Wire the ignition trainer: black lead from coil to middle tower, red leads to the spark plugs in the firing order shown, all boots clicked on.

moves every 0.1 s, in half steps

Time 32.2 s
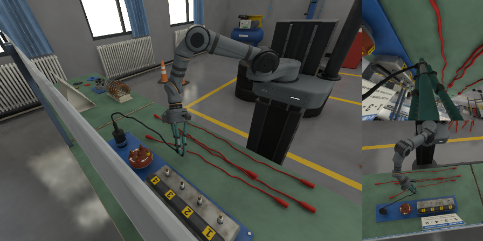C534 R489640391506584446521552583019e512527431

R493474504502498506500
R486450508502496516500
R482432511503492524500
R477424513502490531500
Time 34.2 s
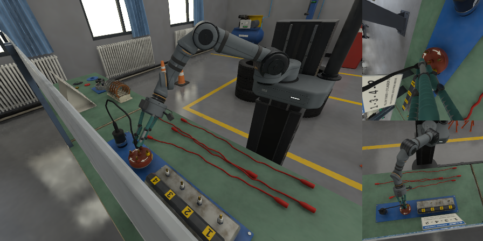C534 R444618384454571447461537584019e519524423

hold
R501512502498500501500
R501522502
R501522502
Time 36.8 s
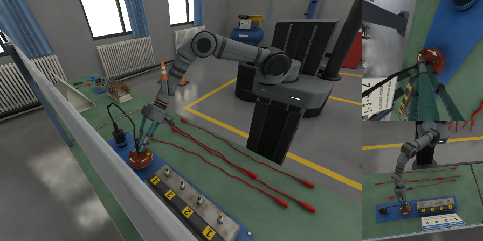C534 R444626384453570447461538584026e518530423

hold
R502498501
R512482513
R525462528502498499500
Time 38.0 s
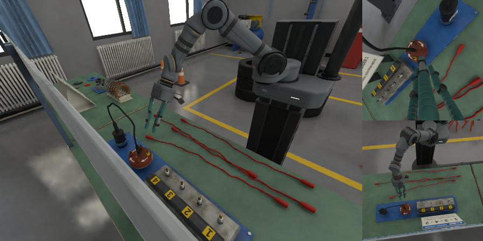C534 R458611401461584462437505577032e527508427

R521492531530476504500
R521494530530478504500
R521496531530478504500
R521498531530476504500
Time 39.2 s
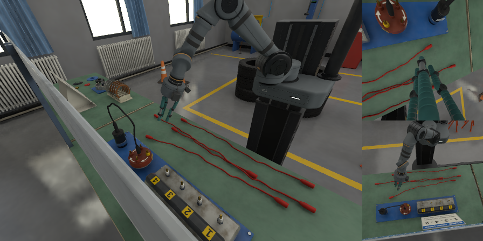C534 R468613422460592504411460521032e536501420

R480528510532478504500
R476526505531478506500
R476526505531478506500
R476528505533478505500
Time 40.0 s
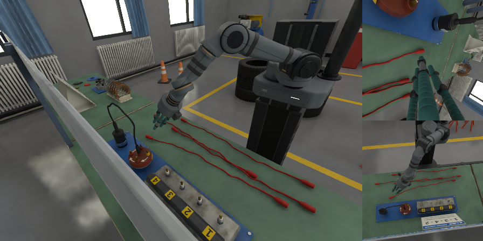C534 R458625423448581527415456469032e539525407

R481530507531478506500
R481532507531478506500
R478538510529478507500
R477546513527482507500
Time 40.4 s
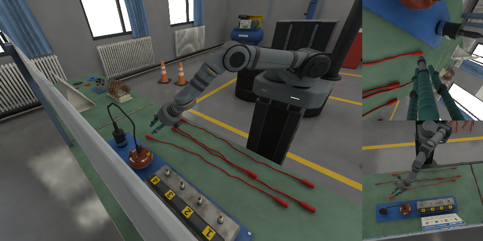C534 R453633425440572535424462447032e542540404

R475550513516490504500
R478546510505496503500
R486530508
R497510503500500500500
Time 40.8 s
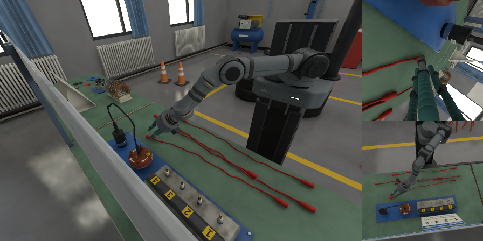C534 R449641427438569536427464442032e540552404

R502500501
hold
hold
hold
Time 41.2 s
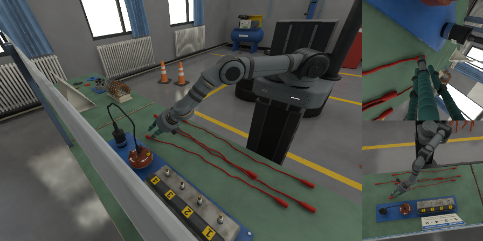C534 R449641427438570536426464442032e540551404

R487512504
R475522509501500502500
R472526512
R476524511
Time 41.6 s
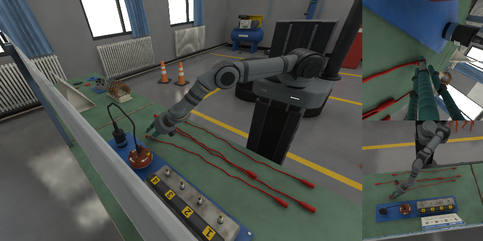C534 R444646429438569536427464442032e536556405

R482520509
R487514506
R494508502
R497506503
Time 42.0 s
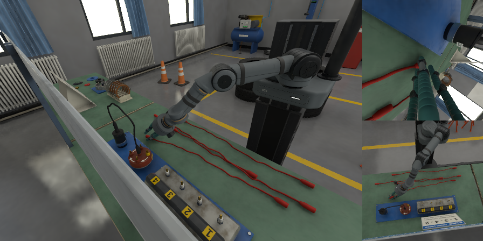C534 R442648430437569536427464442031e533559406

R499506502
hold
R499504504502502499500
R499504504502502499490
R499506502500502500468
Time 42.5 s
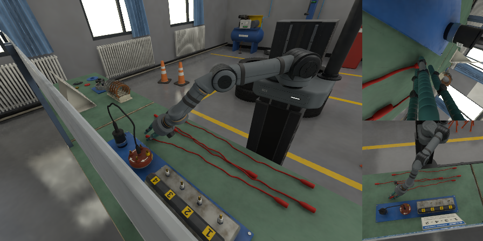C534 R442648430437569536427464442030e533560406

hold
hold
R499502504502500499500
hold
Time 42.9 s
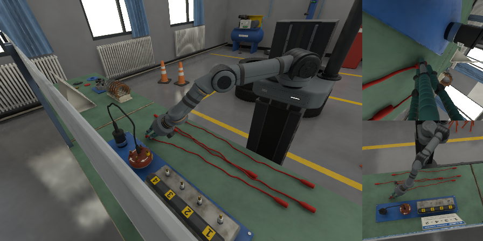C534 R442648430437569537427464443020e533560406

hold
R500500500
hold
R500494500
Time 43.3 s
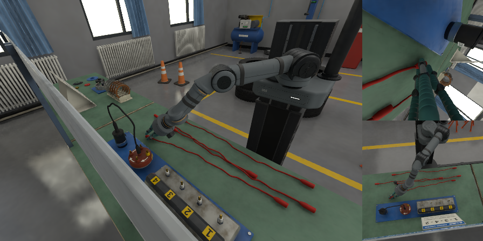C534 R442648430437569537427464443019e533560406

R500484500
R499470498
R499464498
R500478500
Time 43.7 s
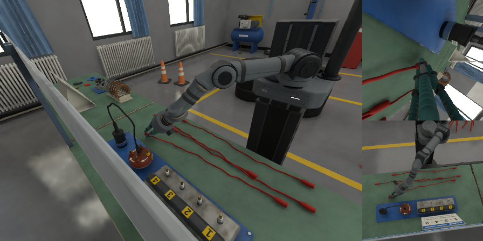C534 R442643430437569537427464442019e534555406

R501494502
hold
hold
hold
hold
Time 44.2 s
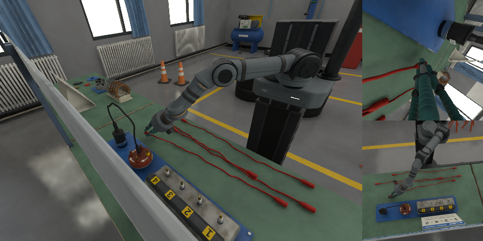C534 R442642430437569537427464442019e534554406

R509480493493508504500
R515462487485516506500
R519462484481522507500
R516470489477526508500
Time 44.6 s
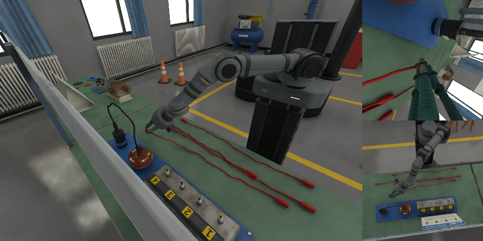C534 R445636428438570537423456454019e536548405

R512474490476526511500
R512474490476526511500
R514472490478526510500
R513472488477526508500
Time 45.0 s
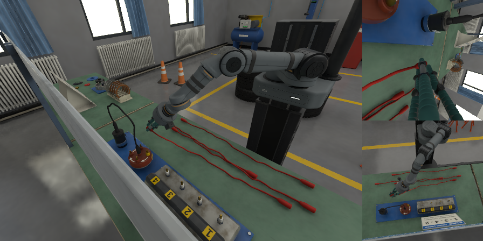C534 R448630426440571536420443479019e540543404

R511474487475528509500e515482494
R510476485476526511500e519486495
R512474482478526510500
R512476482476526511500
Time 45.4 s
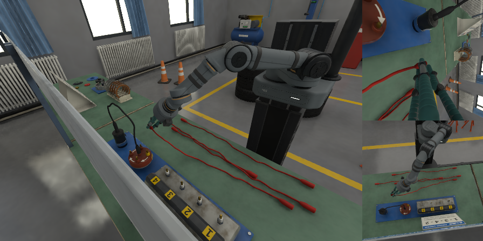C534 R450624422442573535424436507019e543539402

R509478481476526511500
R511478480476526511500
R511478478476526511500
R510480476477526508500
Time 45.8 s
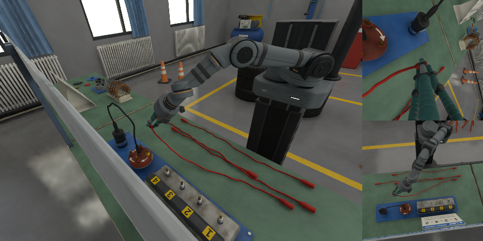C534 R453619418442575532433434534019e546535401

R508482475477528508500
R505482474476526511500
R507484471476526511500
R507484473476526511500
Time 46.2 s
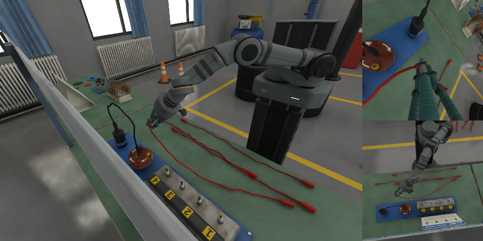C534 R455615412443576530448438558019e549533398

R507486471476526511500
R505488472476526511500
R504490470478526510500
R504490470478526510500
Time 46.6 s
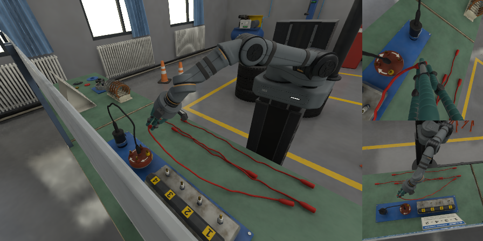C534 R456612406443577528464446576019e551533396

R504492468476526511500
R504492468476526511500
R504494470476526511500
R502494468476526511500
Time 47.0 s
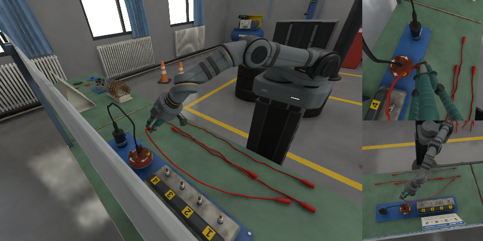C534 R457610398442578525487461591019e553535393

R502494468476526511500
R501496466476526511500
R501498466476526511500
R500498469476526511500
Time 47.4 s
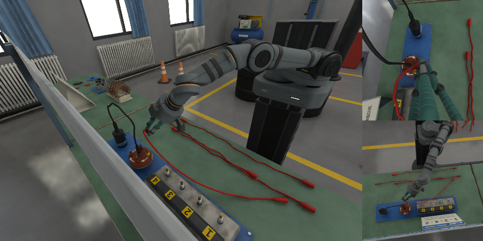C534 R457610391441578523509478597019e555537390

R499496467476526511500
R499498467476526511500
R499498467478526510500
R500498469478526510500
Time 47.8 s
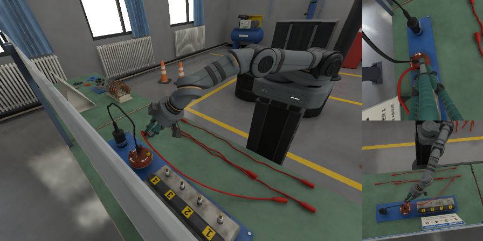C534 R457609384439577521530498595019e556540387

R498500469477526513500
R495500468477526513500
R495502466476526511500
R491504467476526511500
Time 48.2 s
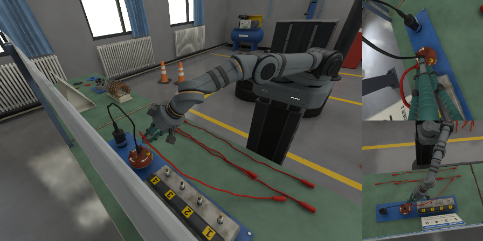C534 R456609377437575520548518586019e556545384

R490508472476526511500
R486510473476524511500
R473522476480522510500
R456534485486516508500
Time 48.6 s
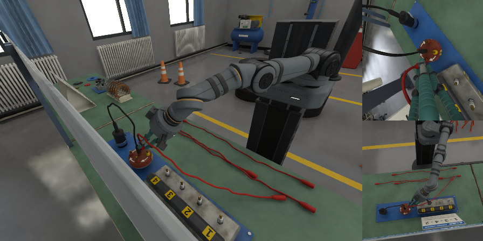C534 R453612371436574519561535571019e553552380

R454536498491508505500
R462530506
R481514505
hold
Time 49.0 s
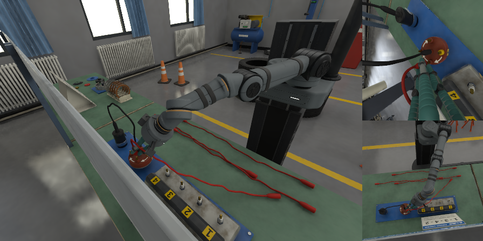C534 R445618371435574519564539567019e546557381

hold
hold
hold
R500510500504500505500
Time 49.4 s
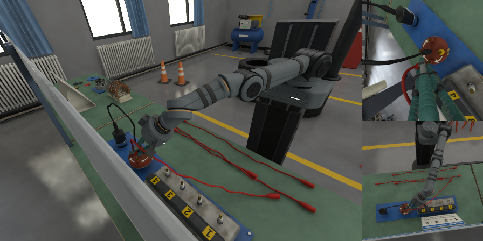C534 R445618371435573518563539567019e547557381

R499520496505500511500
R501520496503500510500e515524496
R501516498e506508498
R500518500e500506500
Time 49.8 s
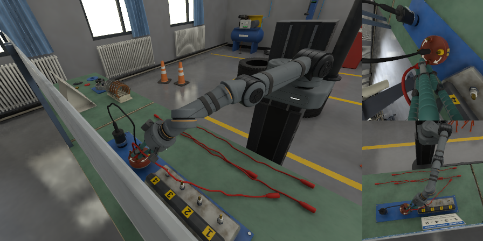C534 R445622370431569520561542568019e549562380

R501522502500500500500
R500524500
R500532500
R500536500
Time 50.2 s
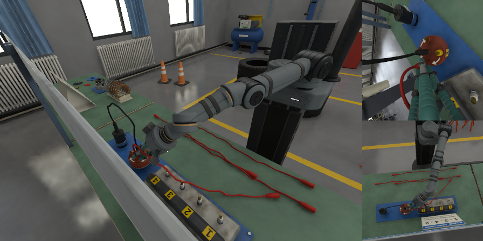C534 R445625370430568520560542568019e549565379

R500542500
R500546500
R500546500
hold
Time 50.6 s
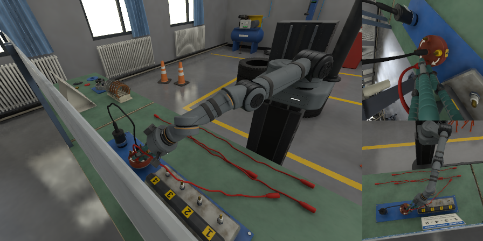C534 R445626370428566520559543568019e550567379

R500536500
R500524500
R500512500
R500504500
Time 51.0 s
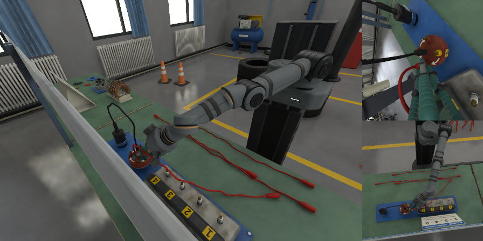C534 R445626370429568520560543568019e550566380

R500496500
hold
hold
hold
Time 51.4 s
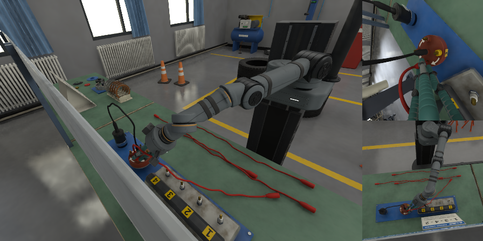C534 R445626370431569520561542568019e549564380

R500496500500500500510
R500496500500500500508
hold
hold
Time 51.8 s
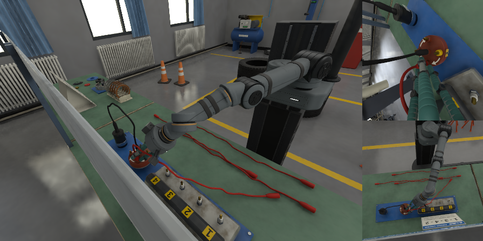C534 R445625370430569520561542568028e549564380

R512492497
R531472491
R549454490504498499500
R561446495509492495500
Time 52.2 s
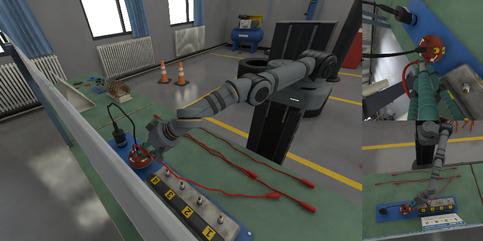C534 R451620369430569520560541569028e555560379

R557454505514486490504
R546470514519480486500
R535482521523476485500
R530488525525474485500
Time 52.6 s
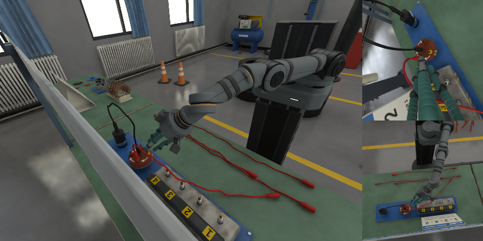C534 R462612371433572519551526582032e563549382

R530490527524474483500
R529490529522474483500
R526492532522474483500
R526494532522474483500
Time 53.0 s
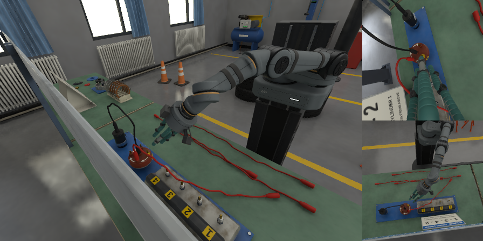C534 R468610378438576519535506594032e566540386

R524496533523474485500
R524498535523476485500
R524498535524476483500
R522500535524474483500
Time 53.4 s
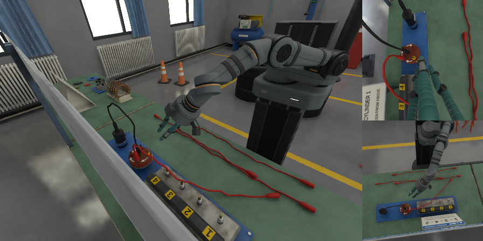C534 R473609385442579521515485598032e568533390

R522500535522474483500
R523500537523474485500
R521500538523476485500
R520502536522476483500
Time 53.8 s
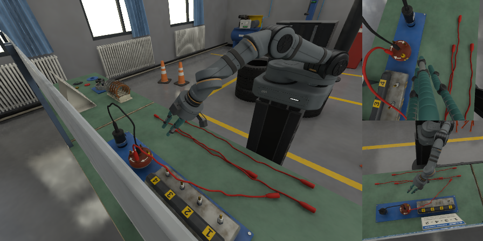C534 R478609393447581524492467594032e569527393

R518502536522474483500
R519502538523474485500
R519502538523474485500
R520504536522474483500
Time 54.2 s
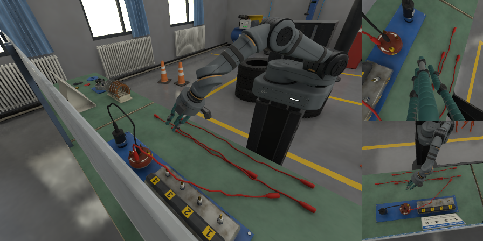C534 R482609402451582528469454583032e569523396

R517506539523476485500
R517506539523476485500
R516506537523474485500
R515508537523474485500
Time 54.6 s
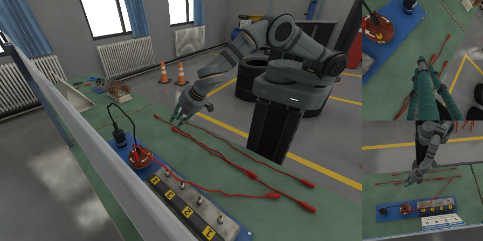C534 R486610409453583532451446568032e569520398

R513510540522474483500
R511512540522474483500
R508514537523476485500
R508516535523474485500
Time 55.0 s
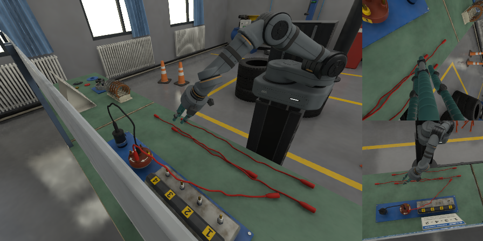C534 R488613419456581538431442544032e568520400

R508518535523474485500
R504522536523474485500
R501526535523474485500
R498526532523476485500e491526507
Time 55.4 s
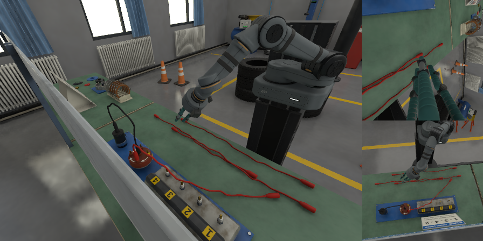C534 R489618427457579543418446517032e566522402

R498526530523474485500
R497528526523474487500
R494532524523474487500
R492534523523474485500
